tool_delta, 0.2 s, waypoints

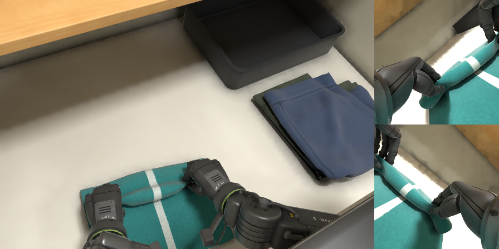R 91 696 301, -27 92 30, -44 -39 81, 4, tips 12 28 105, 18 43 106, 3 46 107, -10 37 101, -23 40 92. L -58 696 251, -1 92 40, 23 39 -89, 8, tips 12 -23 105, 18 -43 106, 3 -43 107, -11 -40 103, -23 -39 92. Base. Camera 737, 11 84 53, 99 -13 0

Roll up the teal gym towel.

R500540475511500500496t507545471i497474485m502483491r501496498l501501500 L499461475490500500493t507454473i497525486m501513491r501506497l500499500 B501500500
